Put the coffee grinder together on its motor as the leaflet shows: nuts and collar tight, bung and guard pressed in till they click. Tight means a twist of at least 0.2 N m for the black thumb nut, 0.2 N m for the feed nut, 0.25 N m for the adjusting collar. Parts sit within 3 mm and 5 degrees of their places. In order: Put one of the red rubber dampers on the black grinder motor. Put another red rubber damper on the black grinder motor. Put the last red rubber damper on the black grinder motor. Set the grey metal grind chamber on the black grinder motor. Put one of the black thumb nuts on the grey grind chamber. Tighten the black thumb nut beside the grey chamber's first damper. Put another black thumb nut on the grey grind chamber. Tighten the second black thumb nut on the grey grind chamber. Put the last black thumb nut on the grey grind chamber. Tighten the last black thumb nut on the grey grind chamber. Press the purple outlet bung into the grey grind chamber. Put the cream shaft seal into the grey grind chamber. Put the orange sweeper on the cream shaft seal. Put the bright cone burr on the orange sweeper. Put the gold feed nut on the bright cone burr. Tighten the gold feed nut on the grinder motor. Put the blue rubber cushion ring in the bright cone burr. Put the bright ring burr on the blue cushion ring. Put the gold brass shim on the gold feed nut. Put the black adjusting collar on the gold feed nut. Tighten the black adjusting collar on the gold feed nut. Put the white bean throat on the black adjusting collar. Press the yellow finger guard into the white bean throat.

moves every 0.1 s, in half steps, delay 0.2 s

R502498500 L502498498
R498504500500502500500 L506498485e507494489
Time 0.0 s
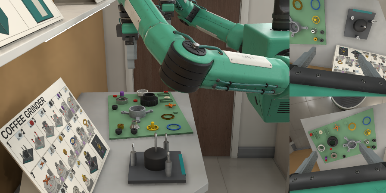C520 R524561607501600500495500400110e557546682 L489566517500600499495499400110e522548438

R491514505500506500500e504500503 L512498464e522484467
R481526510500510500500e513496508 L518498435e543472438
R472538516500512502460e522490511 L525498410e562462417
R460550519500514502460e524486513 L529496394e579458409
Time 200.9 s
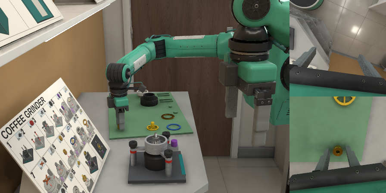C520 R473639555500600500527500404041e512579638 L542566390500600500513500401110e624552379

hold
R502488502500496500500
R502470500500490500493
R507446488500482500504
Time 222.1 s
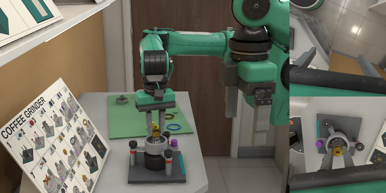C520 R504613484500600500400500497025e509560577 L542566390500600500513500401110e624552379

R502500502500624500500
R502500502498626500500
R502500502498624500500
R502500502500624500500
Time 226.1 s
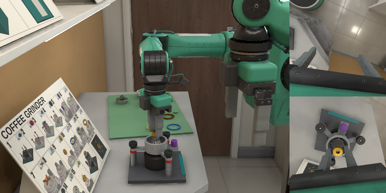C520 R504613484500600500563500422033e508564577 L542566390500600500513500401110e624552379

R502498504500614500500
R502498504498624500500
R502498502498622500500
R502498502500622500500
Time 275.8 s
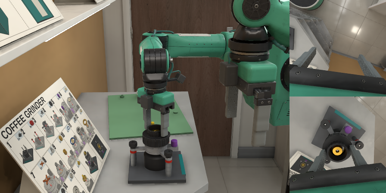C520 R505612484500600500575500433054e508564577 L542566390500600500513500401110e624552379

R502498502500626500490
R502498502500626500490
R502498502500624500500
R502498502500624500500
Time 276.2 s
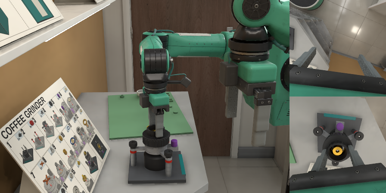C520 R505612484500600500505500400054e509562577 L542566390500600500513500401110e624552379

R502498502500622500500
R502498502498622500500
R502498502498622500500
R502498502498624500500
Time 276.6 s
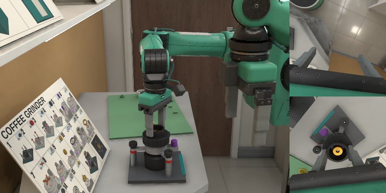C520 R505612484500600500426500433054e509561577 L542566390500600500513500401110e624552379

R504498502498624500500
R504498502498624500500
R504498502498624500500
R504498502498624500500
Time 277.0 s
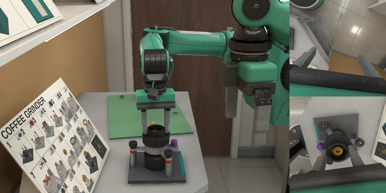C520 R504612484500600500401500515054e509559577 L542566390500600500513500401110e624552379

R504498502500624500500e504484496
R504498502500624500500
R504498502498624500500
R504498502498626500500
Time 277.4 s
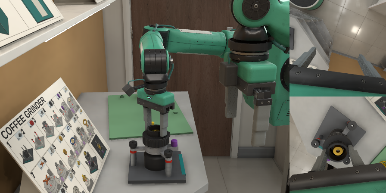C520 R504612484500600500449500586054e510556577 L542566390500600500513500401110e624552379

R504498502498624500500
R504498502498624500500
R504498502498624500500
R504498502498622500500
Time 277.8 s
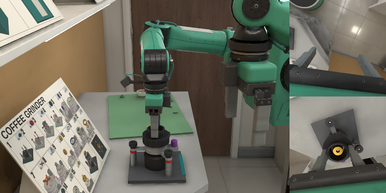C520 R504612484500600501536499593054e510553577 L542566390500600500513500401110e624552379

R504498502498616500500
R504498502498574500500
R504498502498530500500
hold
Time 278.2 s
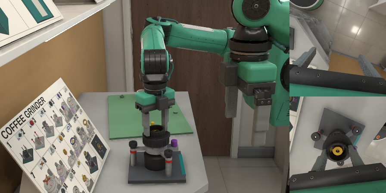C520 R504612484501600501593499537054e511550576 L542566390500600500513500401110e624552379

hold
R504498502498450500514
R504498502500400500508
R502498502500378502500
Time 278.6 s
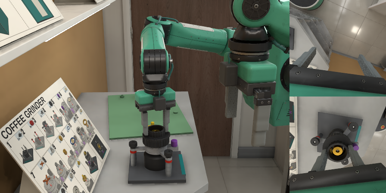C520 R504612484501600500594499534054e511550577 L542566390500600500513500401110e624552379

R500498502500376502500
R500498502498376500500
R502498502500378500500
R502498502500376500500
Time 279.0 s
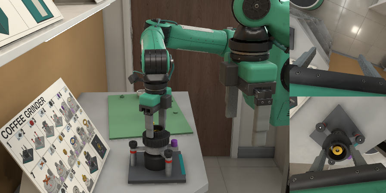C520 R505612484500600500535499594061e510554577 L542566390500600500513500401110e624552379

R502498502500376500500
R502498502500378500500
R502498504500376502500
R502498502498376500500
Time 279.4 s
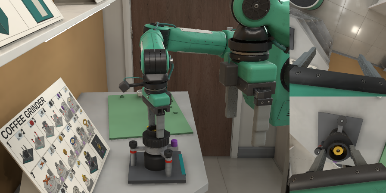C520 R505612484501600501449500586061e509557577 L542566390500600500513500401110e624552379

R502498502500376500500
R502498502500378500500
R504498502500376500500
R502498502500376500500
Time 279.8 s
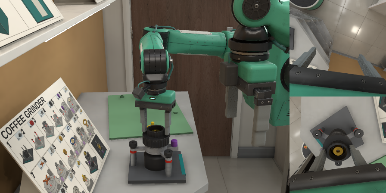C520 R505612484500600500401500515061e509560577 L542566390500600500513500401110e624552379

R502498502500376502500
R502498502500376500500
R502498504500378500500
R502498502500378500500
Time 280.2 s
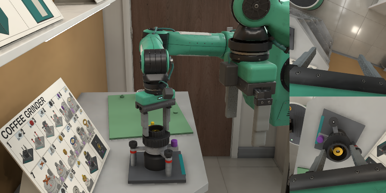C520 R505612484500600500427500432061e509562577 L542566390500600500513500401110e624552379

R502498502500376500500
R502498502500376500500
R502500504500376500500
R502498504500376500500
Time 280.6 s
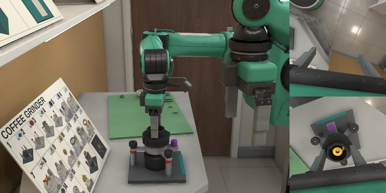C520 R505612484500600500506500400061e509563577 L542566390500600500513500401110e624552379

R502498502500392500460
R502498502500474500460
R502498502500564500460
R502498502500614500500
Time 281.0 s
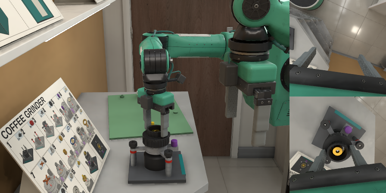C520 R505612484501600500575500433061e509564577 L542566390500600500513500401110e624552379

R502498502500622500500
R502498502500626500500
R502498502500626500490
R502498502500624500490
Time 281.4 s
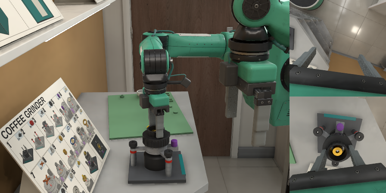C520 R505612484501600500506500400053e509563577 L542566390500600500513500401110e624552379

R502498502500622500490
R502498502500624500500
R502498502500624500500
R502498502500624500500
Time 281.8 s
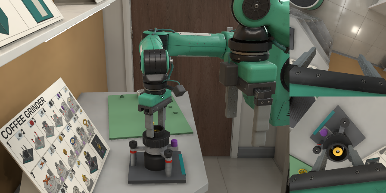C520 R505612484501600500426501433053e509561577 L542566390500600500513500401110e624552379

R502498504500624500500
R502498504500624500500
R504498504500624500500
R504498502500624500500
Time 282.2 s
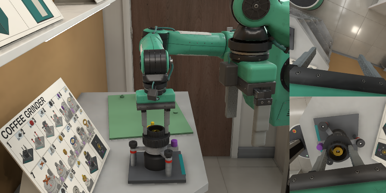C520 R504613484501600500401501515053e509559577 L542566390500600500513500401110e624552379

R504498502500624500500
R504498502500624500500
R504498502500624500500
R504498502500624500500
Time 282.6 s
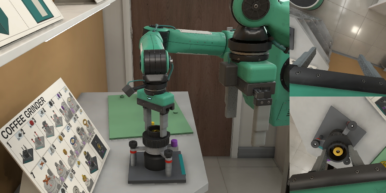C520 R504613484500600500450500587053e509557577 L542566390500600500513500401110e624552379

R504498502500624500500
R504498502500624500500
R504498502498624500500e504482496
R504498502498622500500
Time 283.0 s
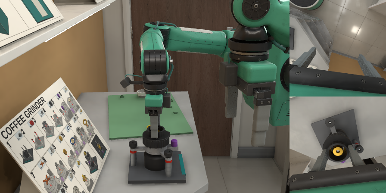C520 R504613484500600500536499593053e510554577 L542566390500600500513500401110e624552379

R504498502498616500500
R504498502498576500500
hold
hold
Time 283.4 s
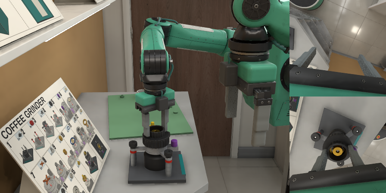C520 R504613484500600501593499536053e511550577 L542566390500600500513500401110e624552379

hold
R504498500498452500514
R504498500500404500509
R502498502500380500500
